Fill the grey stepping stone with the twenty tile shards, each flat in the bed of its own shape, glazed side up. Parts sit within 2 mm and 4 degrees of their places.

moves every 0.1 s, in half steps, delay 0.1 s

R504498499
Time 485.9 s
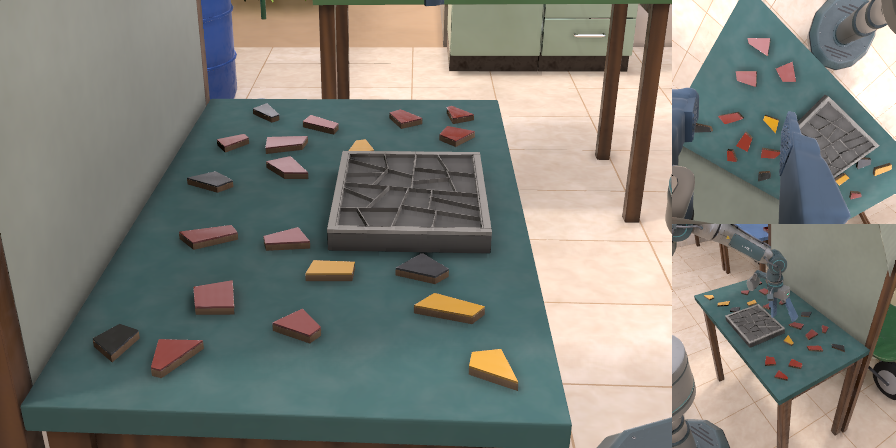C526 R537587628500600500535501406090e616477598

B504500500
B514500500
B527500500
B540500500
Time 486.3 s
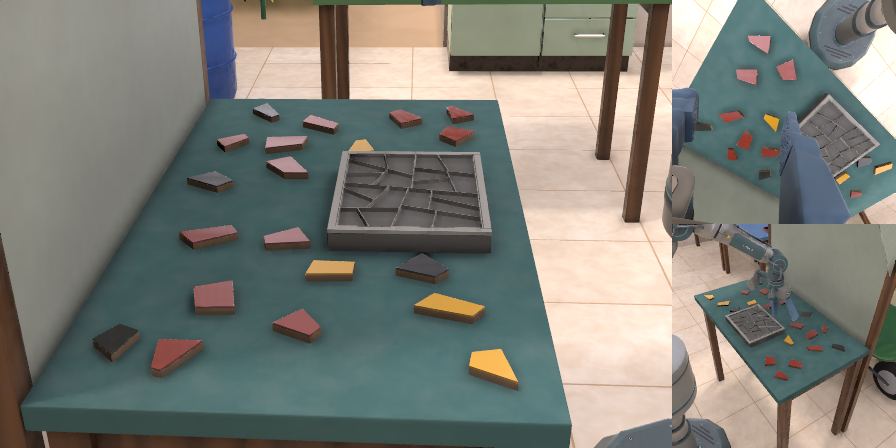C526 R533587626499600500535500406090e610478597

R497498497 B551500500
B558500500
B563500500
B564500500
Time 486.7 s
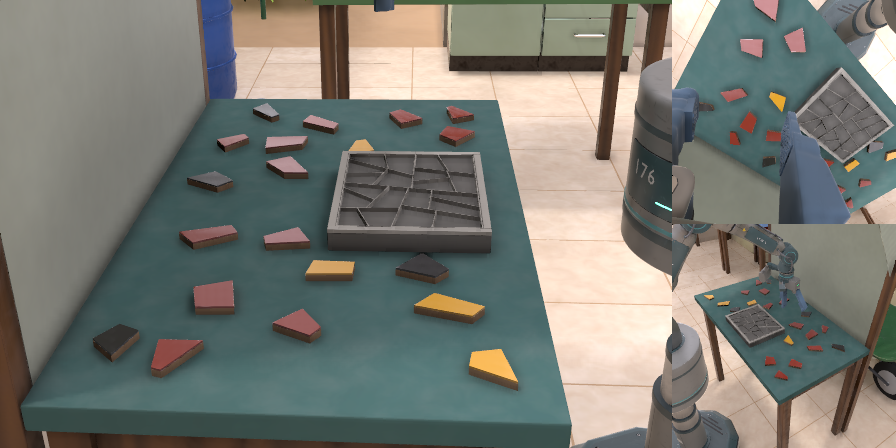C526 R510587618500600500535500406090e589478589

B561500501
B554500501
B545500500
B534500500
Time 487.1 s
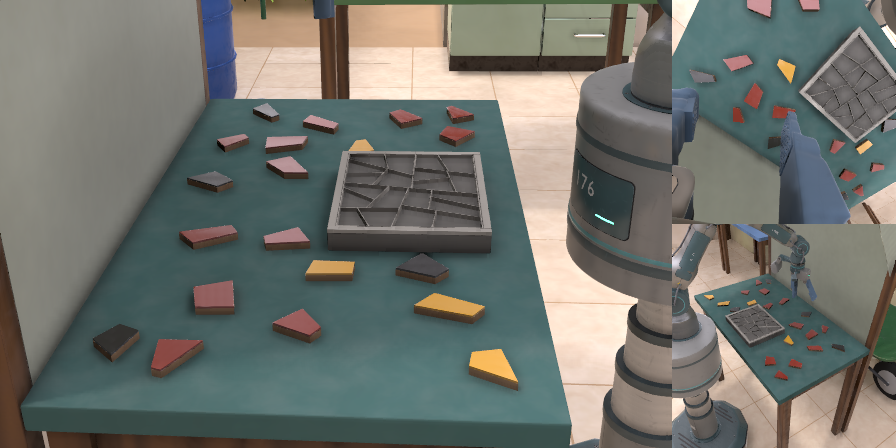C526 R488587610500600500535500406090e568477581

B521500500
hold
hold
hold
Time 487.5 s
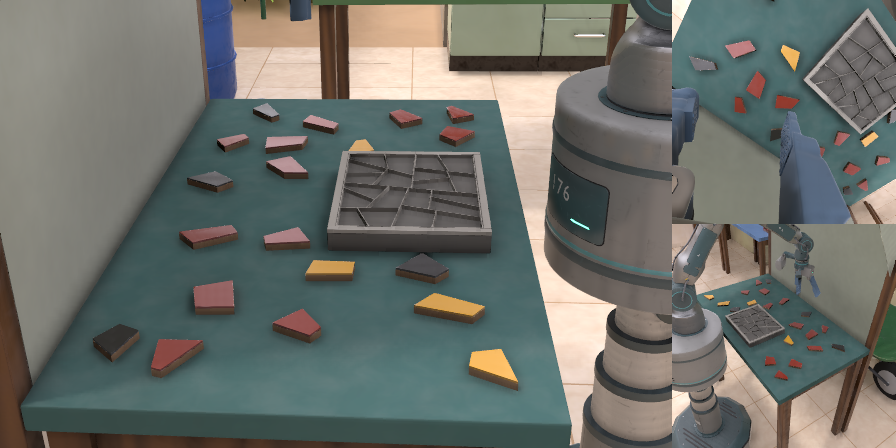C526 R484587608500600500535500406090e563477579

hold
hold
hold
hold
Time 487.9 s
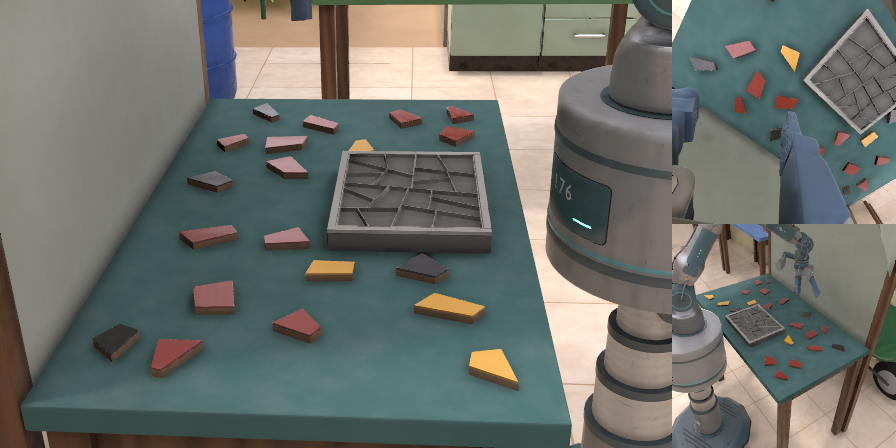C526 R484587608500600500535500406090e563478579

hold
R502504500
R502516500e496520501
R503530497e496538501
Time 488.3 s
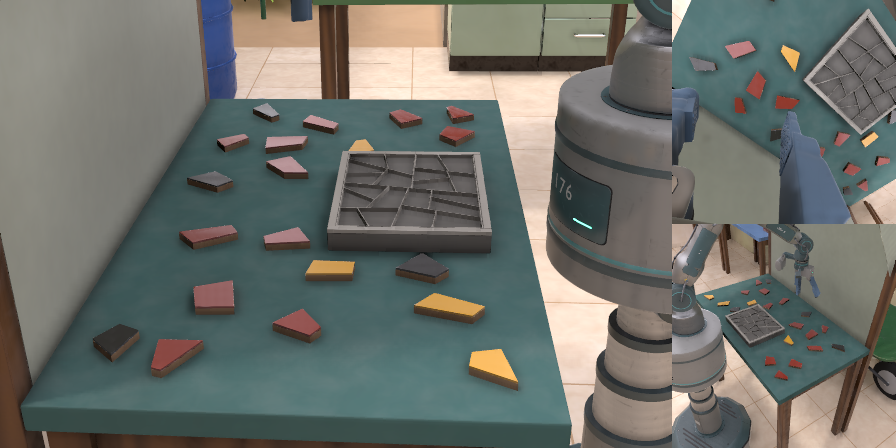C526 R484589608500600500535500406090e562479579

R503544497e496548501
R503548497e494548501
R504548499e492548502
R502544500e494546501
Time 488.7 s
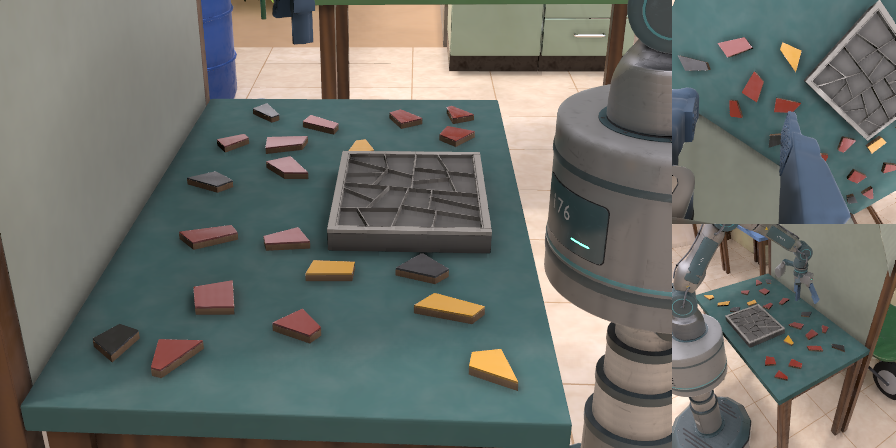C526 R484599608500600500535500406090e562488579

R502538500e496544501
R502536500e498544500
R504538499e498546500
R504542499e496548501
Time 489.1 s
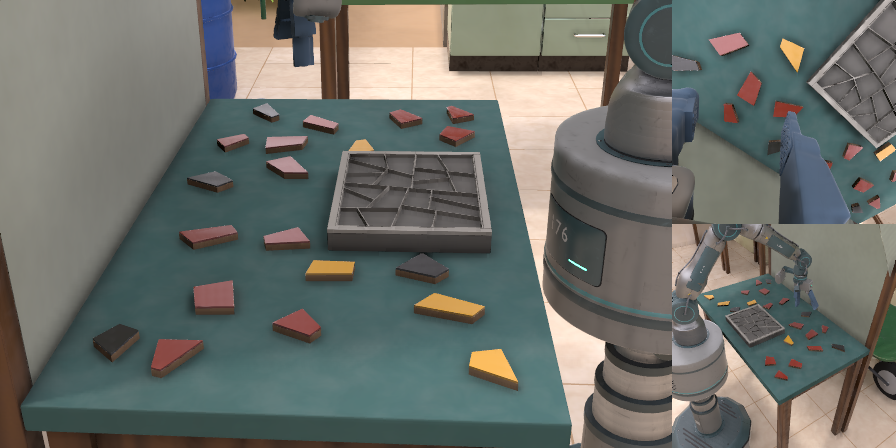C526 R484608608500600500535500406090e562497579

R502542498e496548501
R502538498e498546500
R502528500e502542500
R504514499e500526500
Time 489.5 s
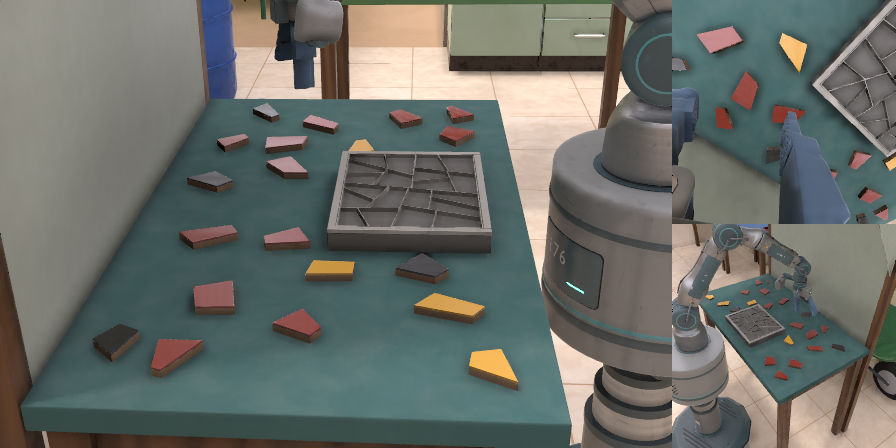C526 R484616608500600500535500406090e562506579

hold
hold
hold
hold
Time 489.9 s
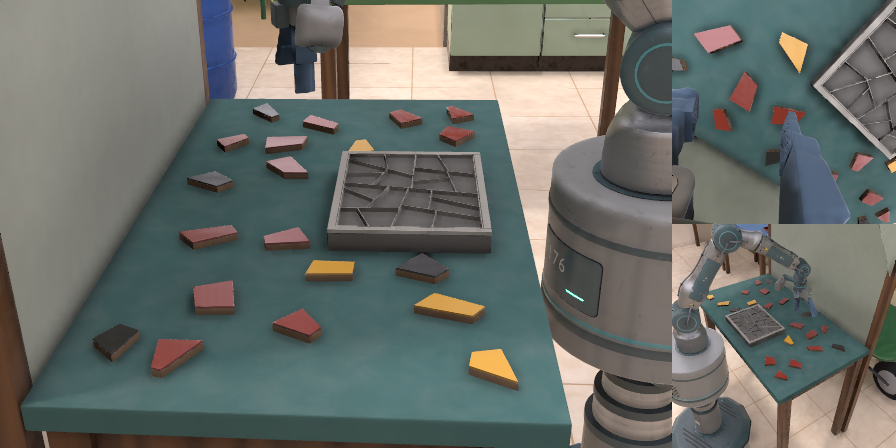C526 R484617608500600500535500406090e563507579

R498500511498508500500
R492504528496518499460
R479512556493534497460
R470518580489550498460
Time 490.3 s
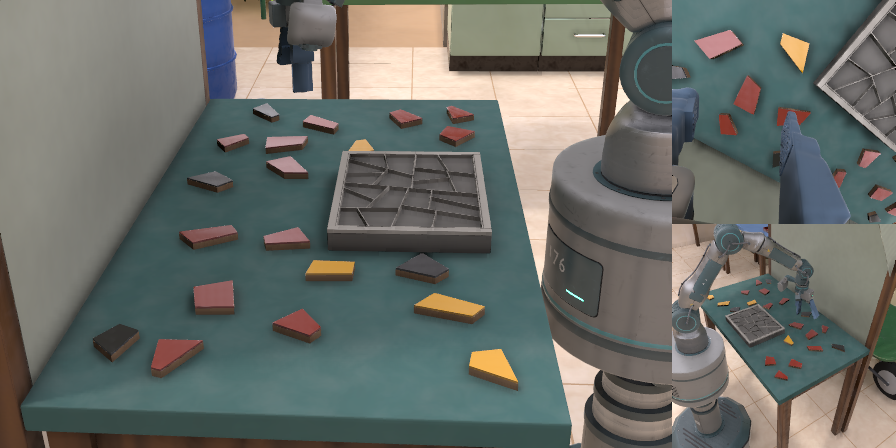C526 R481618614501600497522497403090e559510583

R462522600485564499500
R457524613484572501462
R453528616484574503500
R452532619487574507500
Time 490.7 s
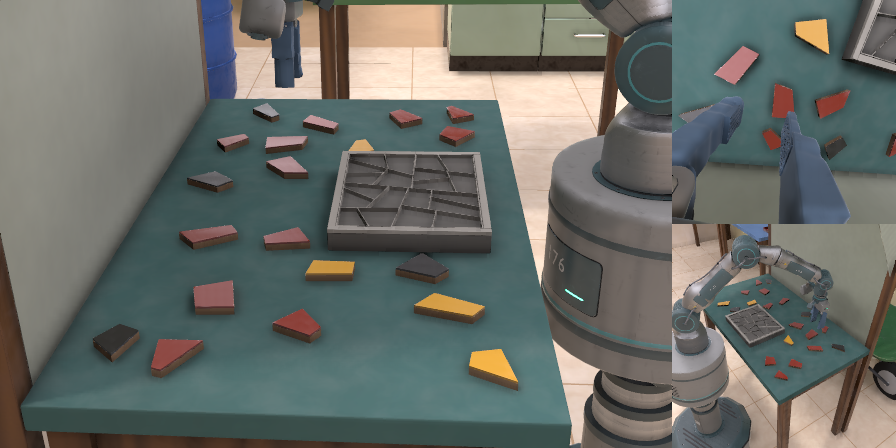C526 R472624636497599486473485405049e550525599

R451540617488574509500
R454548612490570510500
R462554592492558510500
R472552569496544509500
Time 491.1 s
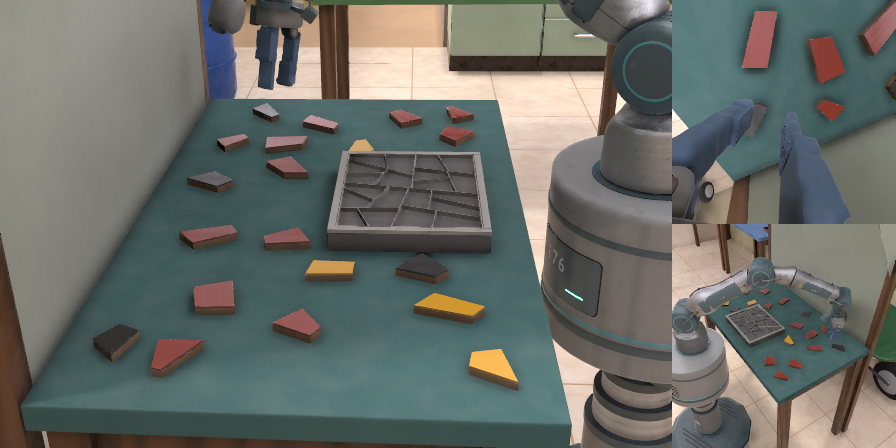C526 R463634659484597481432475430038e545543615

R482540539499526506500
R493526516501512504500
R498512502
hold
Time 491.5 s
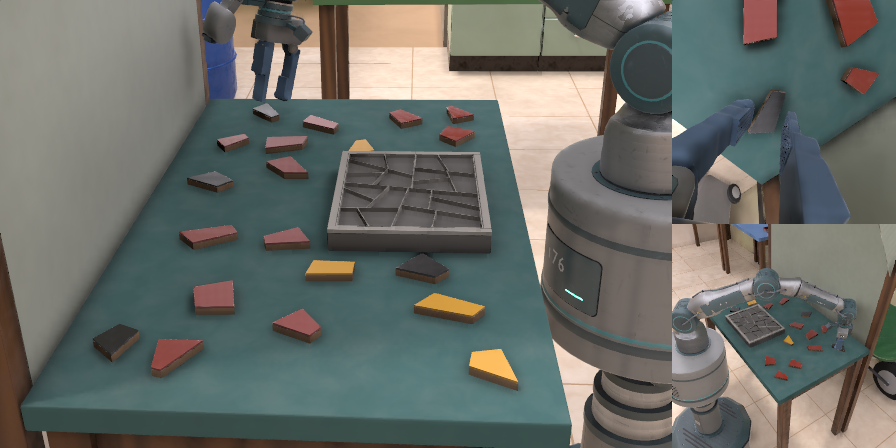C526 R460640665480596482425473440038e543549618

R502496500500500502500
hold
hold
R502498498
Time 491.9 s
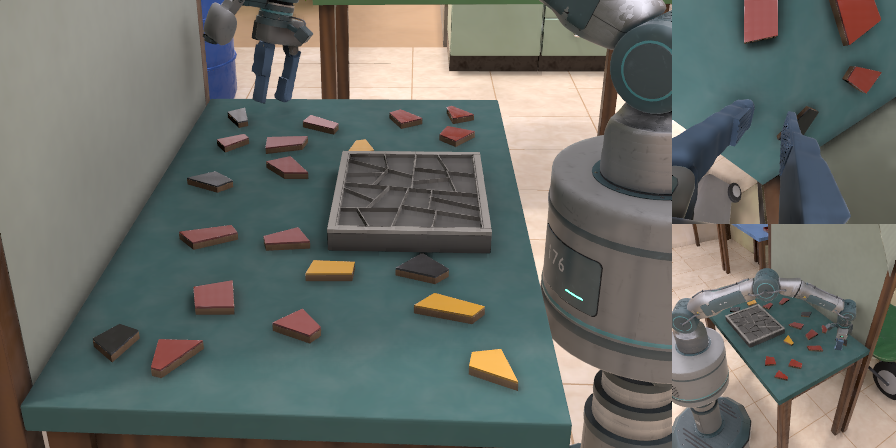C526 R460640665479596482425473440038e544549619

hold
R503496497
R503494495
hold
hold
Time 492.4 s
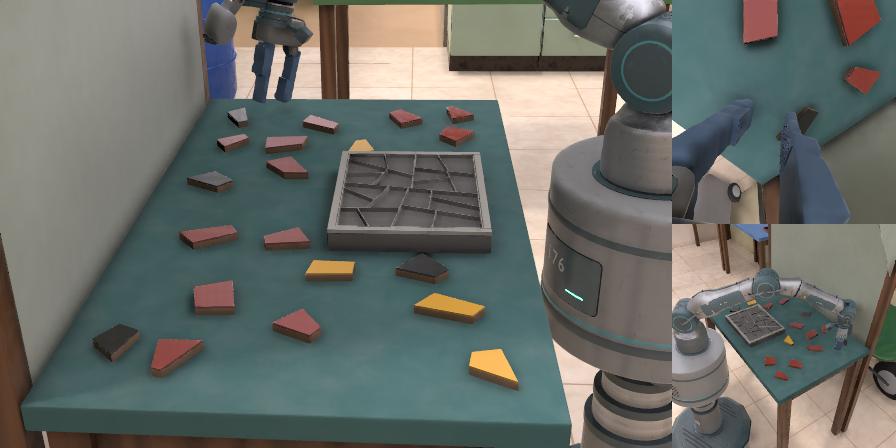C526 R460640665479596482425473440038e544548618

hold
R505488497500502500500
R512476489502506500511
R529462471502516500500
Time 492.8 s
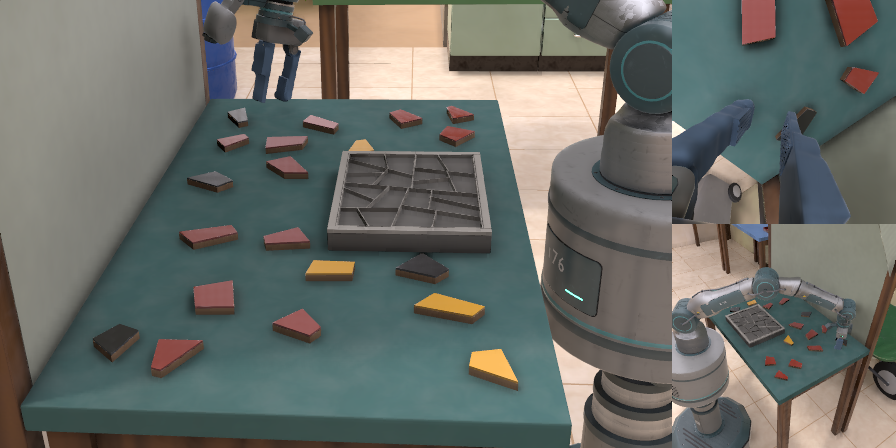C526 R461639664479596483424473441038e544546617

R546456449502530500500
R570460426502544498500
R587472408501554496500
R597486400501560494500
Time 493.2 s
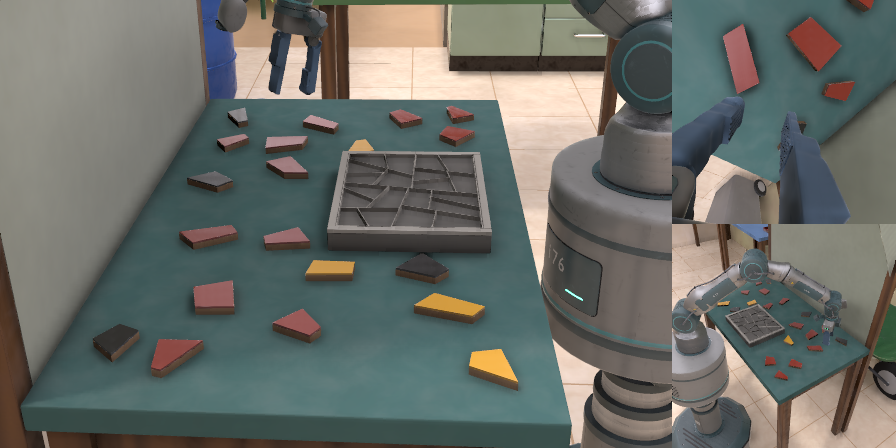C526 R473632650476597491410474465049e555523605

R599498397501562494500
R599512397501562494500
R593522400501560494500
R581530417499550494500
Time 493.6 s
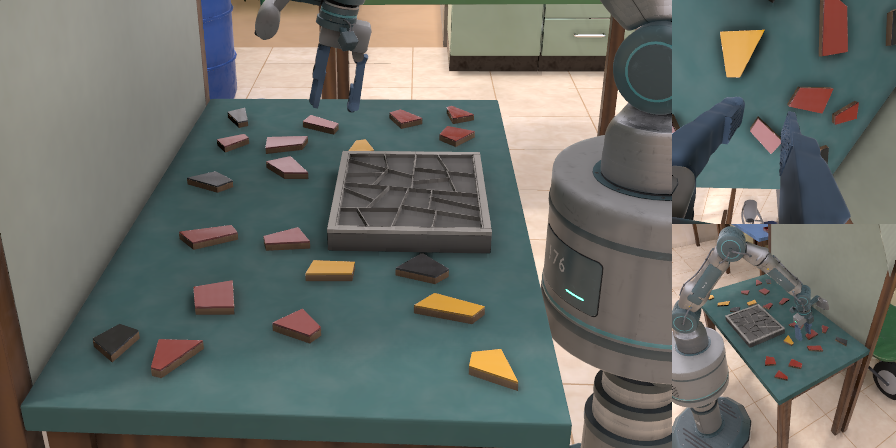C526 R493634629477597502403477508049e567507590

R562532438499538496500
R539528463499522496500
R518520480499510496500
R507510492
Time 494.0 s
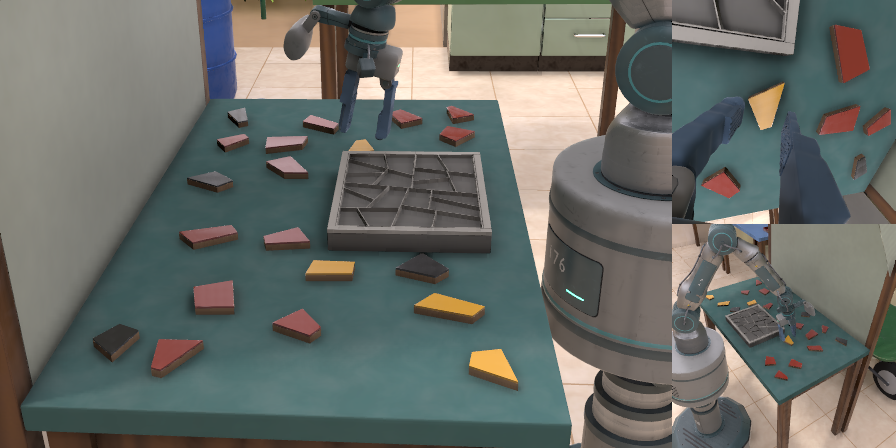C526 R502640620479598506406479527049e569505585

hold
R504496499
hold
hold
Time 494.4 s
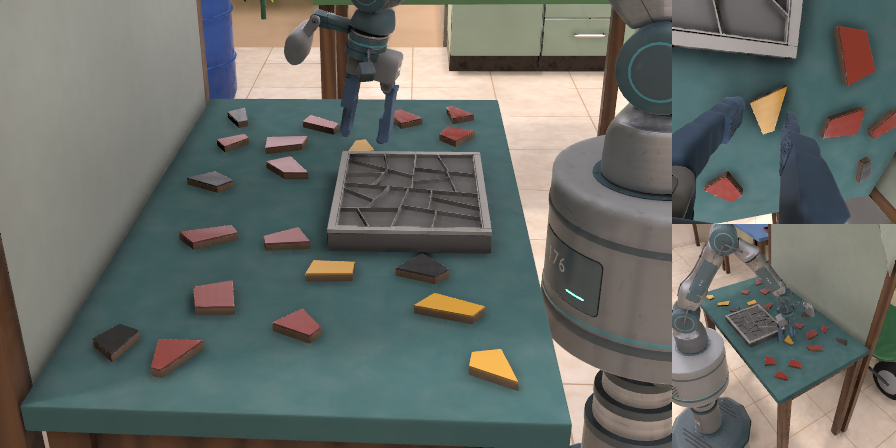C526 R502640620480598506406479527049e569505586

hold
hold
R502496502
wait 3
R502500498
R503504497
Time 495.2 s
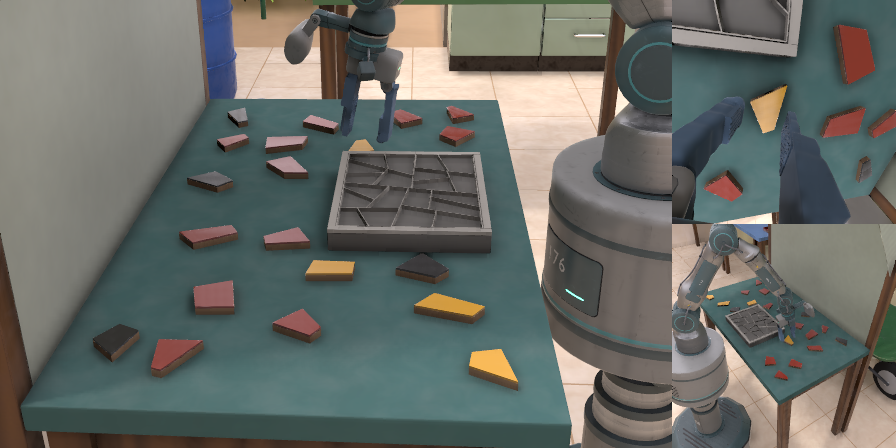C526 R502640620480598506406479527049e569505586

R503508497
R503510497
R501510496
R501510496
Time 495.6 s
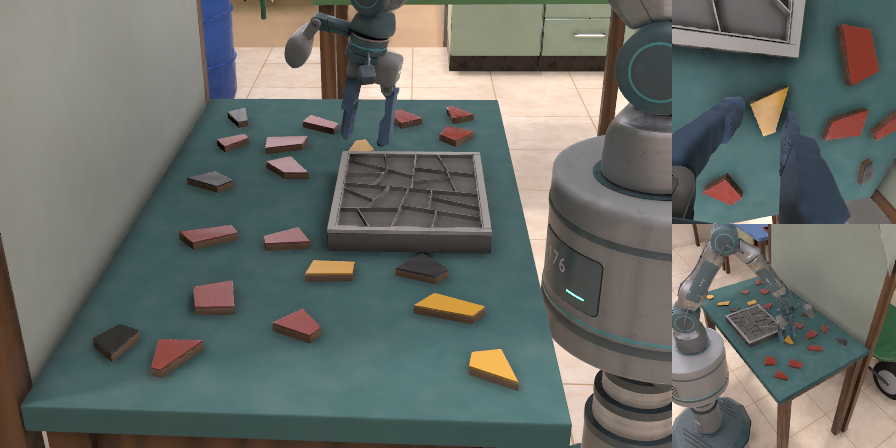C526 R502642620480598506406479527049e567506586

R502508498
R503508497
R504508499
R502508500
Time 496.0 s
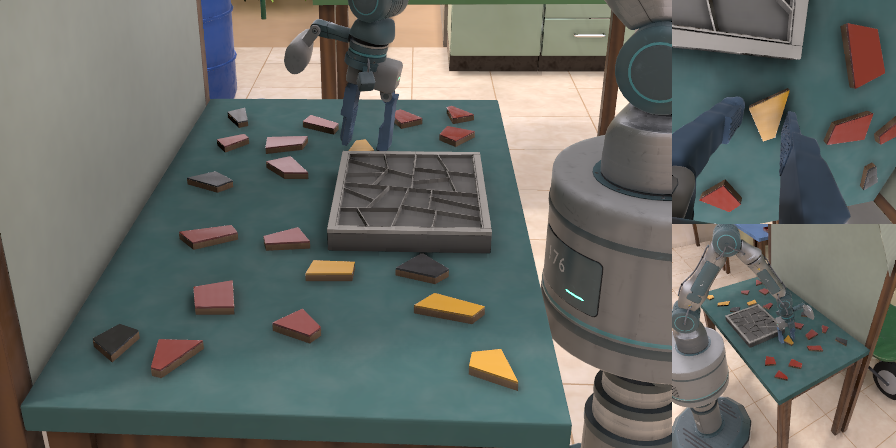C526 R502645619480598506406479527049e566507587

R502508500
R502506498
R503506497
R504504499
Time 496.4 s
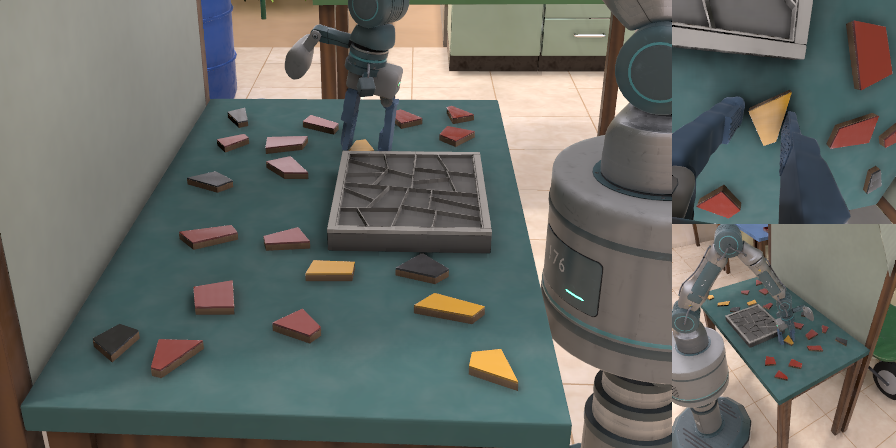C526 R502647619480598506406479527049e565508588

R502498500
hold
hold
hold
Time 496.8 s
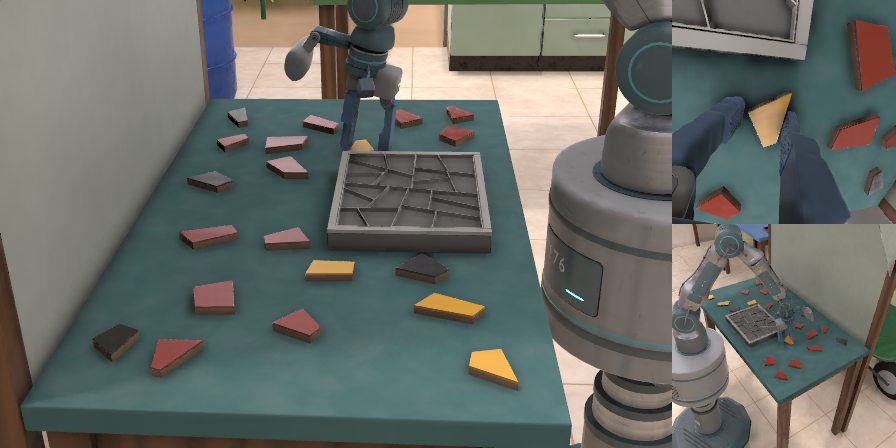C526 R502647619480598506406480527049e565508588

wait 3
R502496500
R502494500
hold
R504496499500500502487
hold
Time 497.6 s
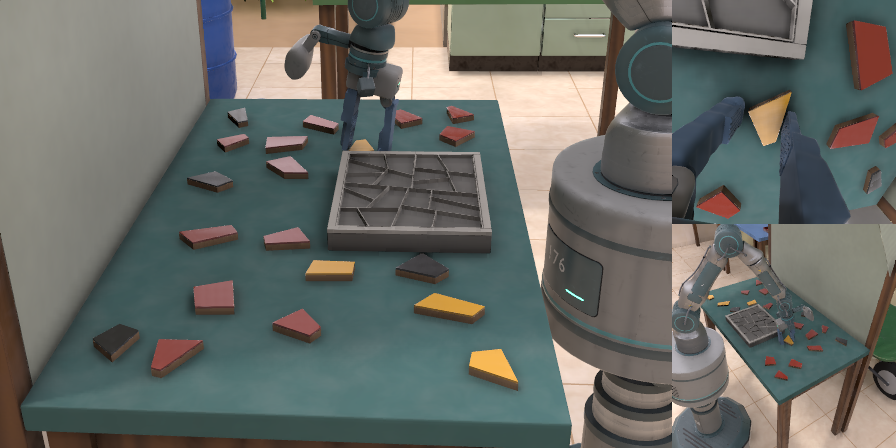C526 R502647619480598506406479527049e565508587

hold
hold
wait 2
R502486498
R502474498500498500500
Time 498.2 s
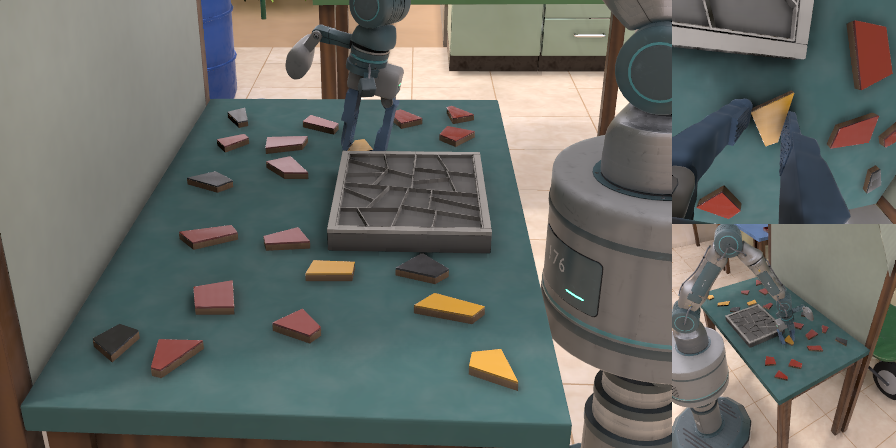C526 R502646619480598506406479527040e566508587

R503458493500494500500
R503448487500484500500
R507444468500462500500
R512448448498440500500
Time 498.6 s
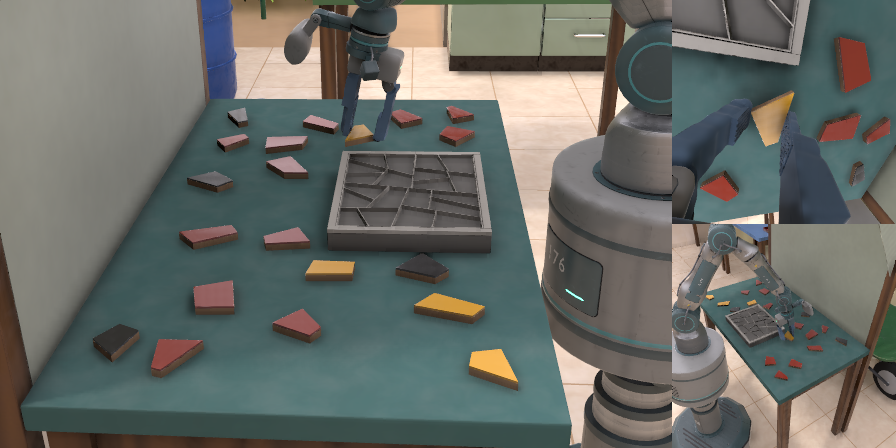C526 R502637616479598503403479513040e572503583

R514464432498424500500
R516478423498412500500
R517492419498408500500
R518500421498410500500
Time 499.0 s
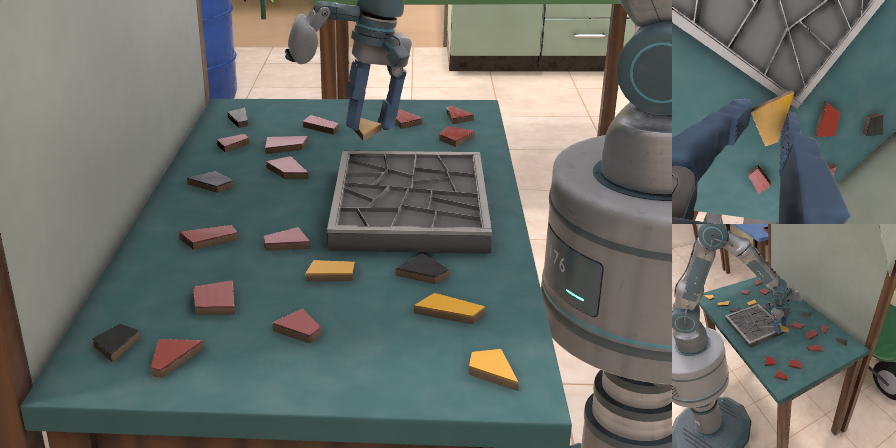C526 R505632601481598491413479456040e577500578

R516508431498420498500
R515512446498436498500
R511514467498460500500
R506512482498482500500
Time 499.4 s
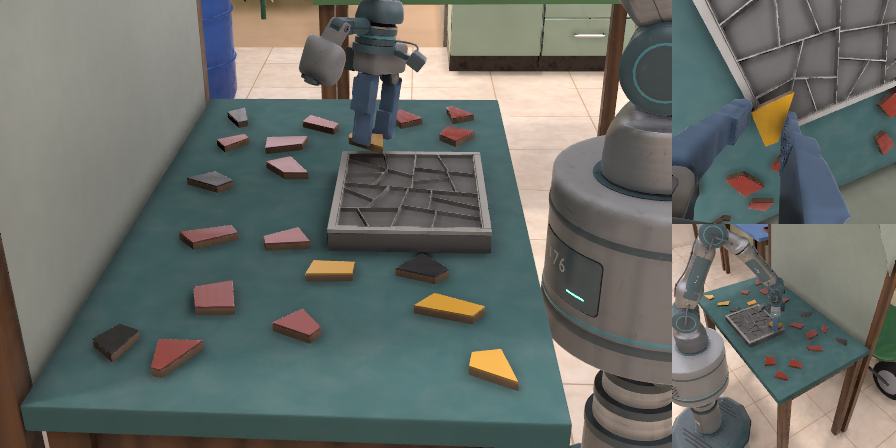C526 R508634590487598484441479422040e574500576

R503504495498494500500
hold
hold
R503498497
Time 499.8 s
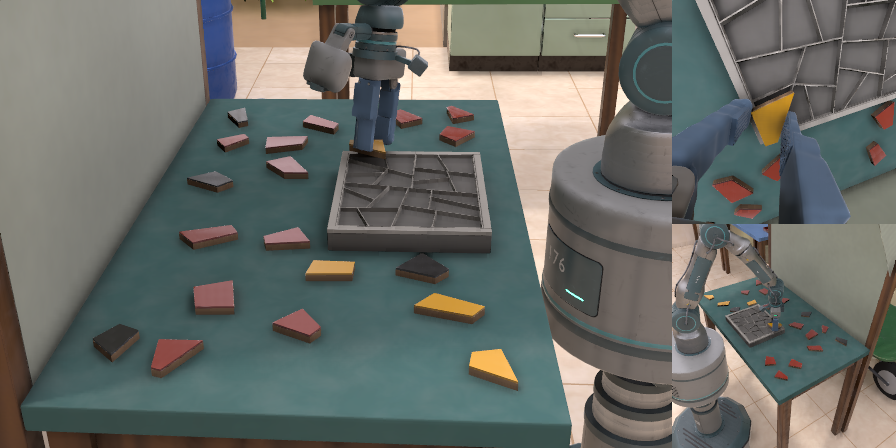C526 R508635590488598482444478420040e574501577

hold
R502502498
R501506496
R503508495
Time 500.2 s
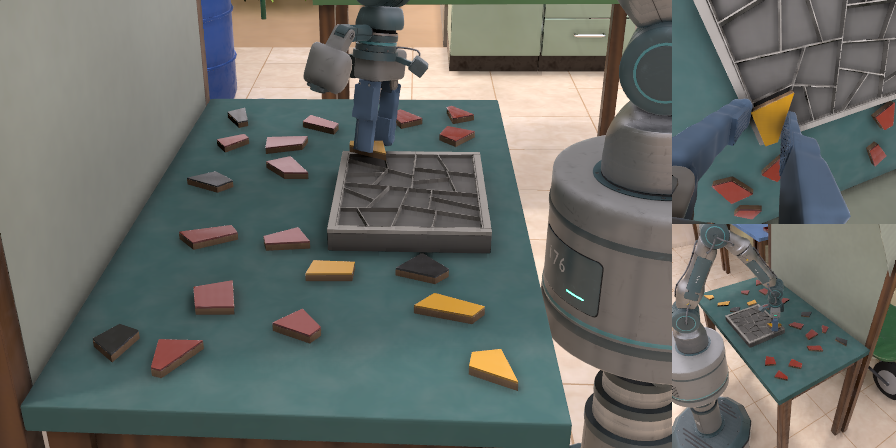C526 R508636589488598482444479420040e573501577

R505508495
R503506497
R502506498
R502504498
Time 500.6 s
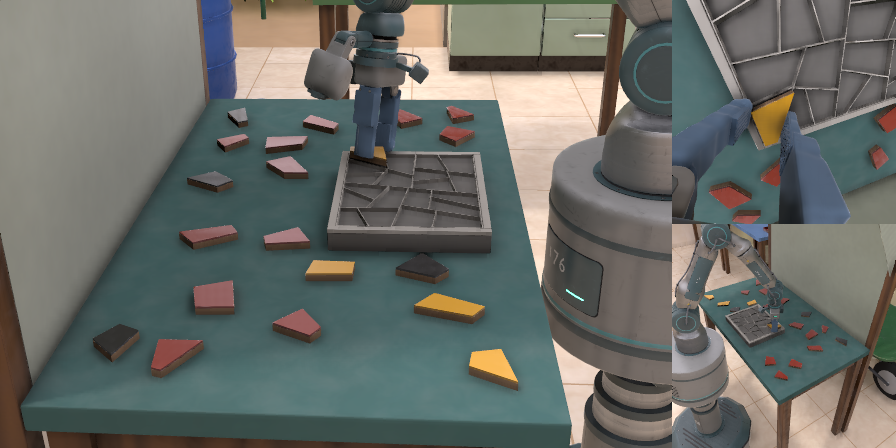C526 R508638588488598482444479420040e572502577

R502502500
R504500499
R502500500500498500500
hold
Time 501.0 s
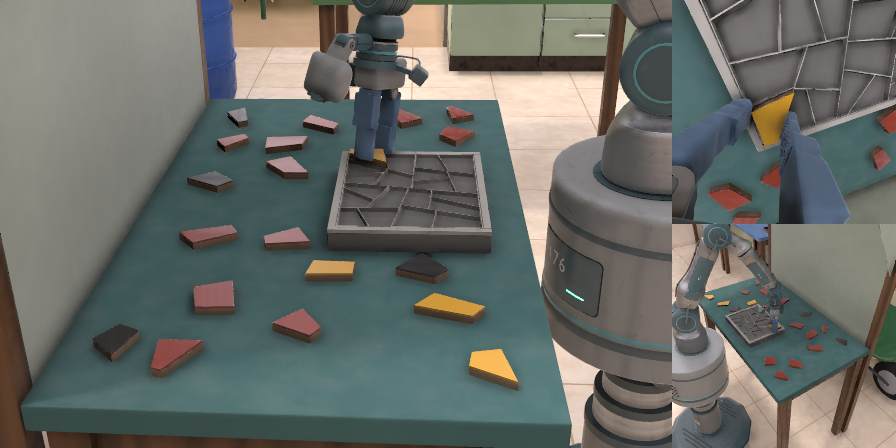C526 R508639588488598483444479420040e571502577

R502498500500500500500
hold
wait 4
R502498498500500500510
R502498498500500500506
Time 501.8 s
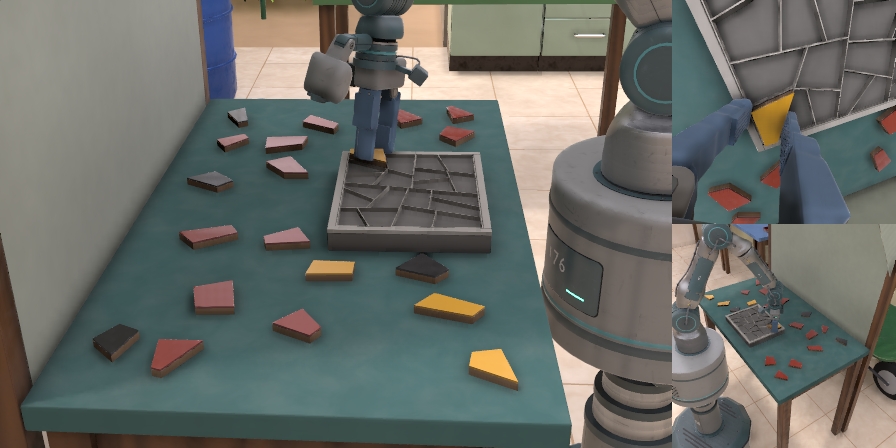C526 R508639589488598483444479420040e571502577

hold
hold
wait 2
R504490499
R502482500
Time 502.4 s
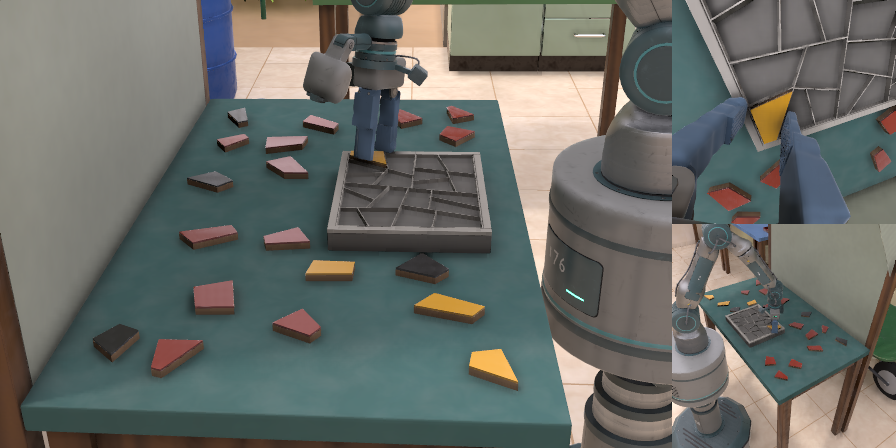C526 R508639588488598483444480420046e572502577

R492472502500502502500
R475470507500506500504
R441478521500516500500
R405492532500524500500
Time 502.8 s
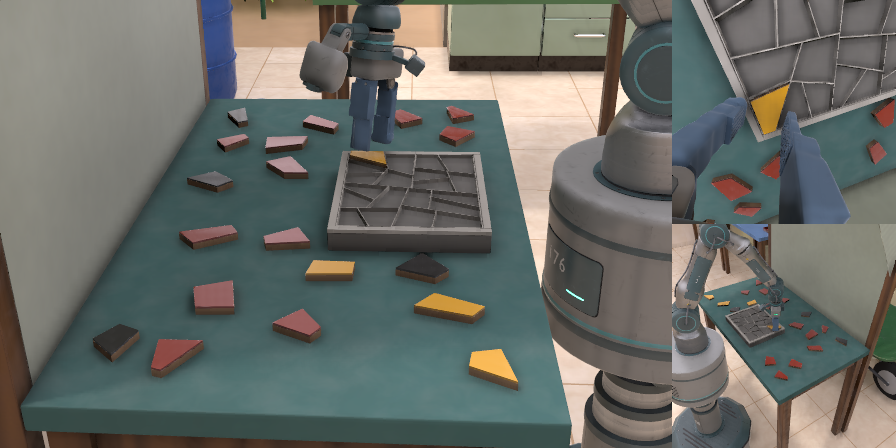C526 R504633590488598484441479422046e571502577

R382510539500530500500
R376524543500532500500
R386532539500530502500
R401534533502526502500
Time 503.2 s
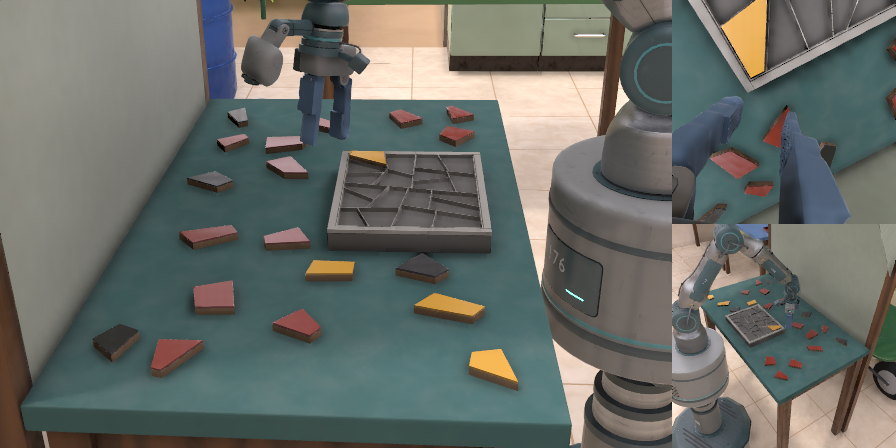C526 R480637598486598486426480436050e555513582

R437526522502518502500
R471518510
R495506503501502504500
R500500500
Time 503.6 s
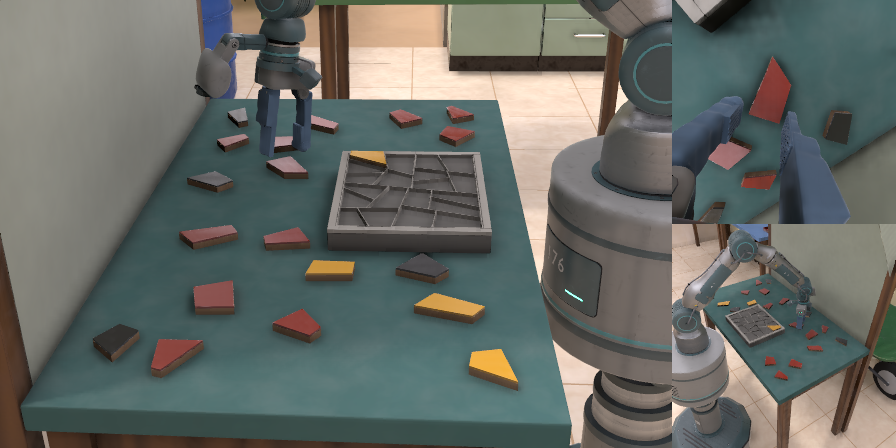C526 R468642602485598488419481444050e548519584

hold
hold
hold
R503500495
R503504493
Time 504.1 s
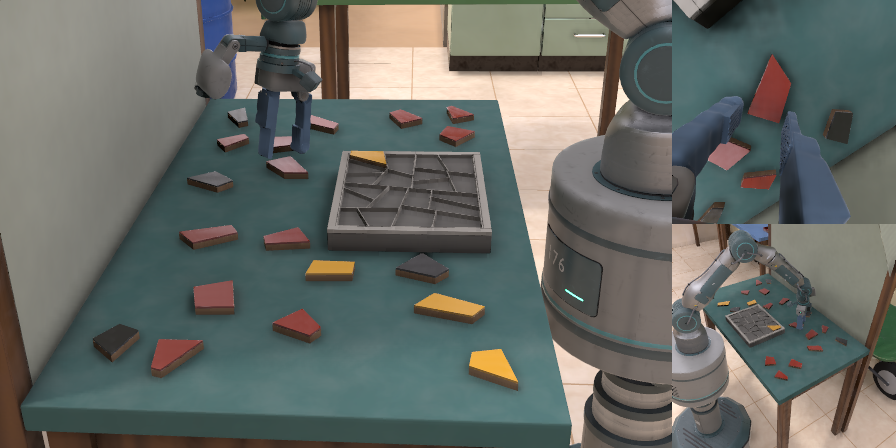C526 R468642602483598488419480444050e548519584

R505506493500498500500
R503508495
R503508497
R502510498
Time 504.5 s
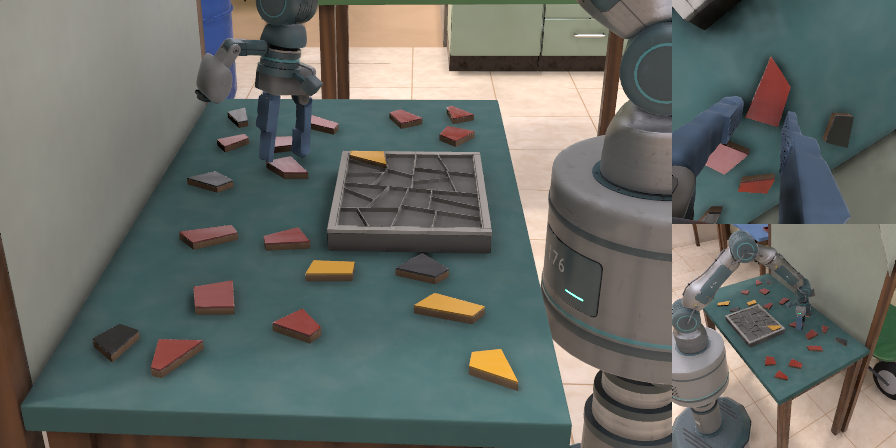C526 R468644601484598488420480443050e547520584

R502508500
R502506500
R504504499
R503504497
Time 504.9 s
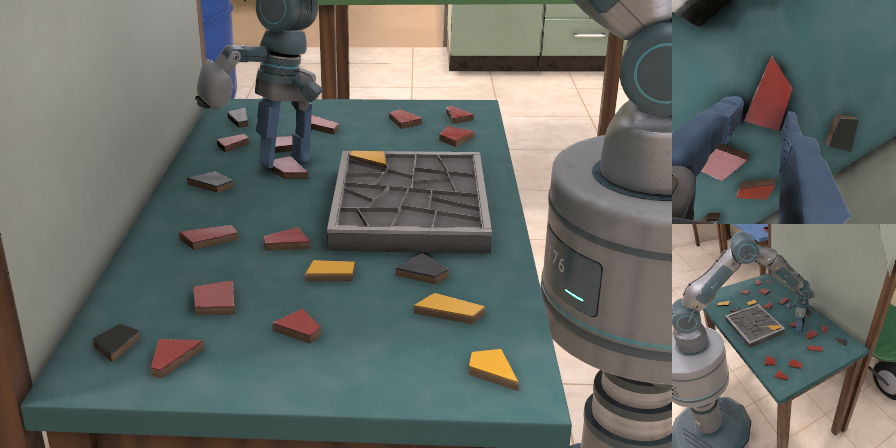C526 R468646601484598488420480444050e546521584

R502504498
R502498500
hold
hold
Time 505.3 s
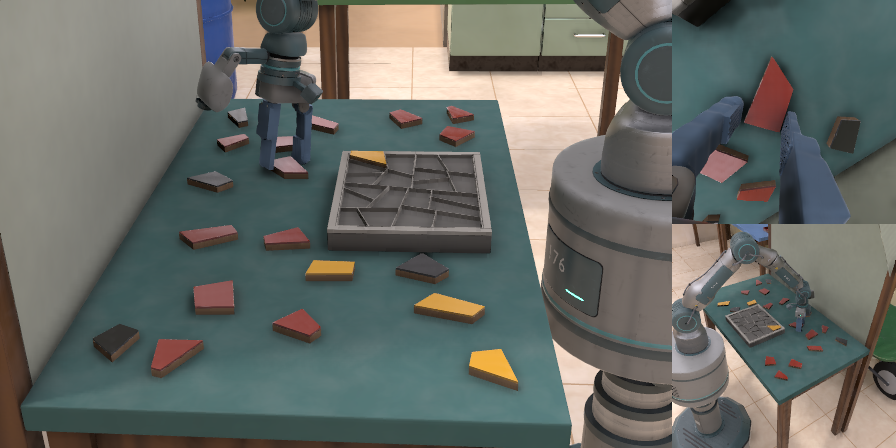C526 R468647601484598488420480444050e546521584

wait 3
R502496498
R502494498
hold
R504494499500500500488
hold
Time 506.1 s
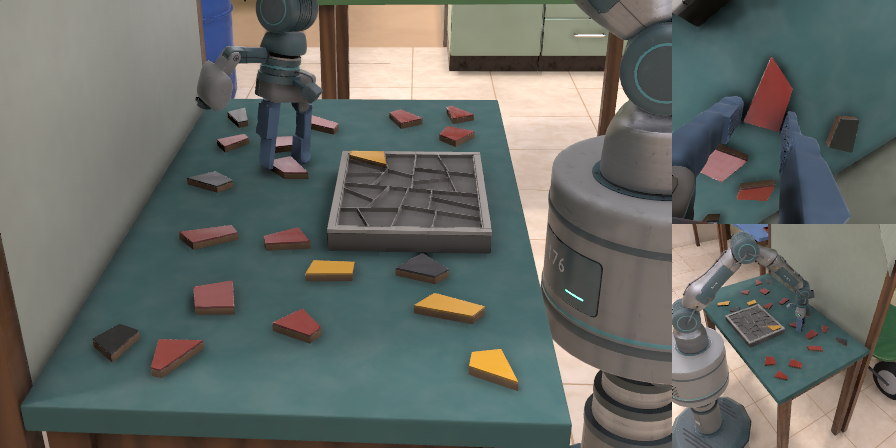C526 R468647601484598488420480444050e546521584

R502496500
hold
hold
hold
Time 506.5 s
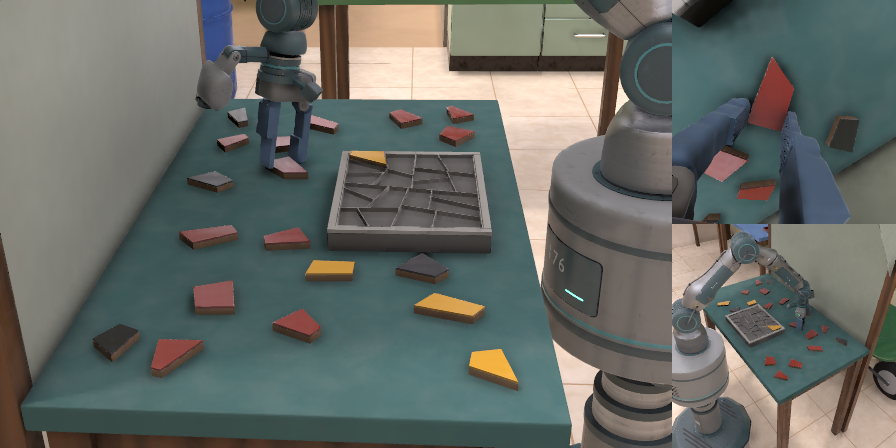C526 R468646601484598488420480444043e546521584

R502486498500500502495
R508474498500502502500
R529458494500510500500
R557448490500518500500
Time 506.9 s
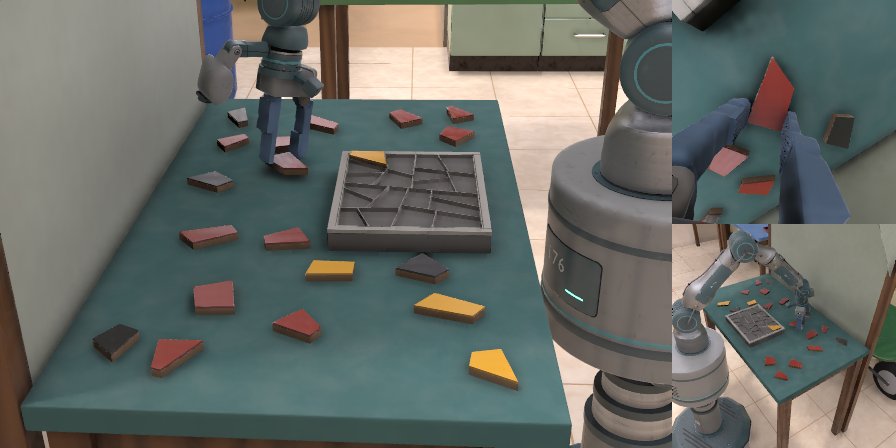C526 R472641601483598489417479447043e550518583

R595444484500530500500
R626450479500542498500
R642466476500548498500
R644484474502548498500
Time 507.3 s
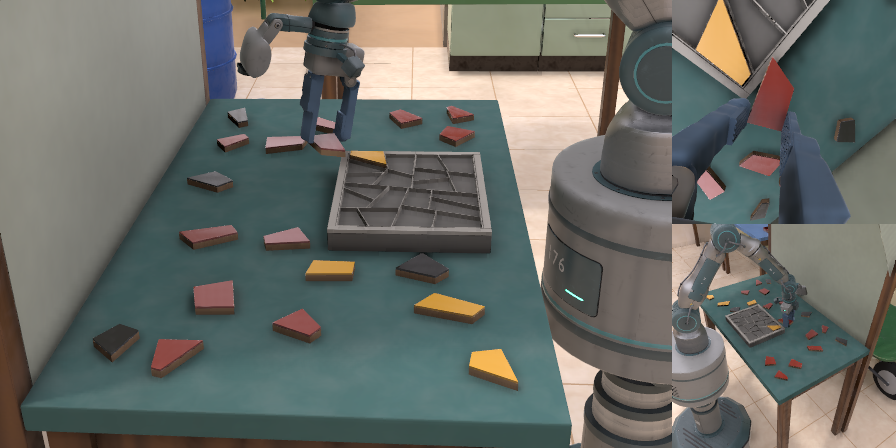C526 R494633597480598494407479470043e570503577

R630502477502542498500
R610512481499536496500
R571514487499524496500
R535512493
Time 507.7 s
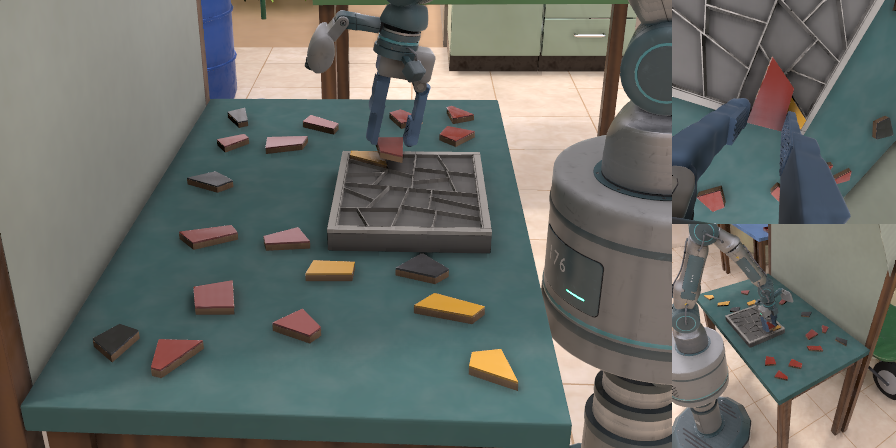C526 R516635593479598499402479495043e583497572

R510506498
R504502499500500500500
hold
R504496499
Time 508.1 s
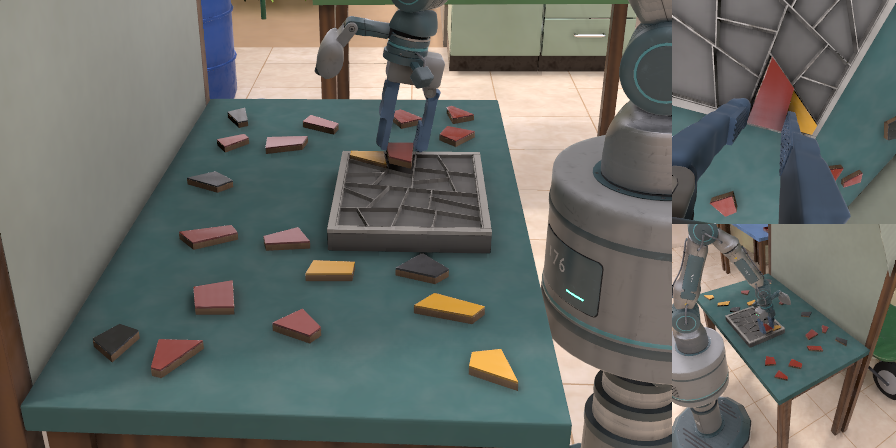C526 R517636593480598499402480496043e583497572

hold
hold
R502500500500502500500
R502504500
R502508500
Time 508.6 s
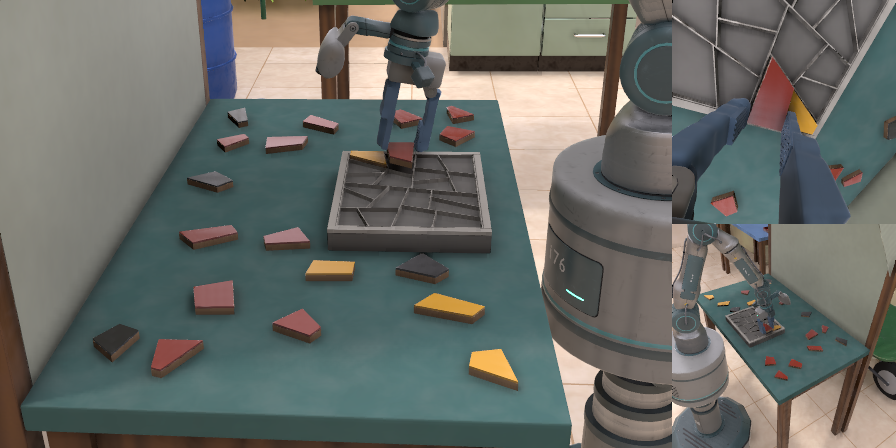C526 R517636593480598499402480497043e582497573

R502508500
R502508498
R502506498
hold
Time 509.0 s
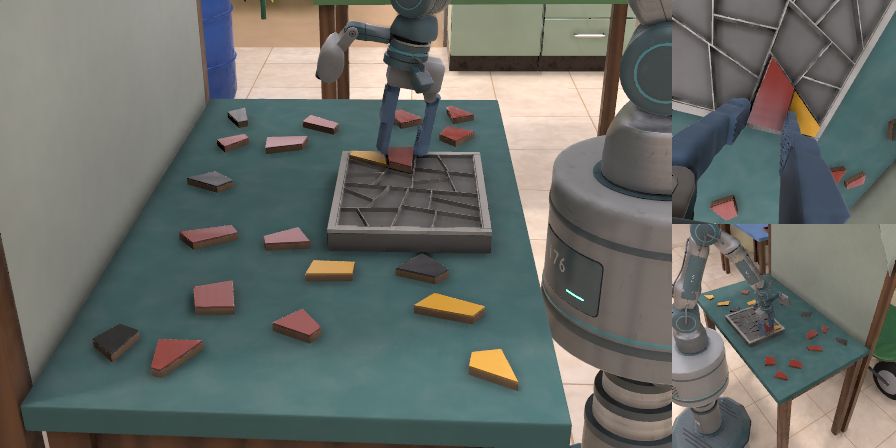C526 R517638593480598499402480497043e580498573

R502500500
hold
R502498500
hold
